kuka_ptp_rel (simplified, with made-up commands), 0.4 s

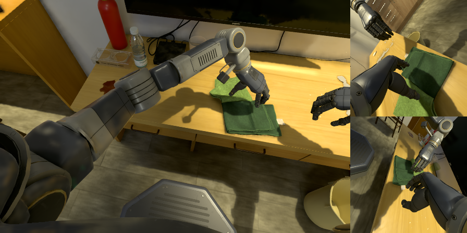R joints 71 62 -58 75 90 -101 -74, 449 -390 629, 0 0 -100, 31 95 0, 36, tips 15 21 124, 21 72 125, 4 72 125, -12 73 122, -28 76 109. L joints -14 68 -53 35 82 -72 -72, 531 -167 567, 7 -4 -100, 30 95 -2, 89, tips 15 6 125, 21 -97 127, 4 -100 125, -12 -101 122, -28 -100 105. Torso joints 259. Camera 99 11 1103, 49 10 -87, 20 -98 0

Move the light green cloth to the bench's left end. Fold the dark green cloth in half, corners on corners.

R: GRIP(36.7)
L: PTP_REL {A1 3.41, A2 0.61, A3 0.03, A4 1.44, A5 -3.67, A6 2.58, A7 15.23}
L: GRIP(83.9)
L: SET_thumb({thumb_x -0.1, thumb_y -2.1, thumb_z -0.5})
L: SET_middle({middle_x 0.0, middle_y 2.0, middle_z 0.0})
L: SET_ring({ring_x 0.0, ring_y 1.6, ring_z 0.0})
L: SET_little({little_x 0.1, little_y 2.5, little_z 1.2})
